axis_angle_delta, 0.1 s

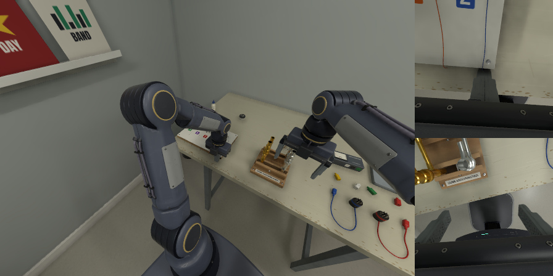R 444 42 1055, 0 0 -100, 0 -100 0, 110. L 394 331 874, 0 0 -100, 16 -99 0, 0. Camera 32 58 1455, 53 49 -69, 68 -73 0

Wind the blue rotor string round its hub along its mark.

right position: 0.0 0.0 0.0; rotation: 0.69 -0.72 0.01 0.1
left position: 0.1 -0.1 1.6; rotation: 0.48 -0.87 -0.13 0.1; gripper: 0.4
